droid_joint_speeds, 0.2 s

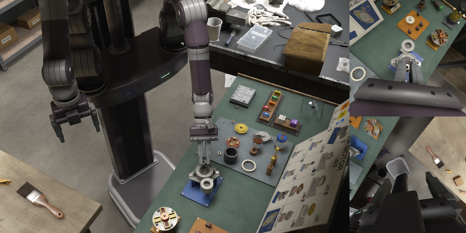R joints 33 -2 4 128 0 49 -17, 283 -333 354, 0 0 -100, -26 -97 0, 94. L joints -20 15 68 80 153 22 13, 469 -2 128, 50 -36 -79, -58 -81 0, 14. Torso joints 846. Base. Camera 1002 -486 1119, -56 39 -73, 60 80 -4

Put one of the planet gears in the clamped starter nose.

[0.01, 0.00, 0.00, 0.00, 0.00, 0.00, -0.01, 0.00, -0.05, 0.08, 0.00, -0.10, 0.08, -0.02, -0.02, 0.89, 0.000, 0.000, 0.000, 0.00]
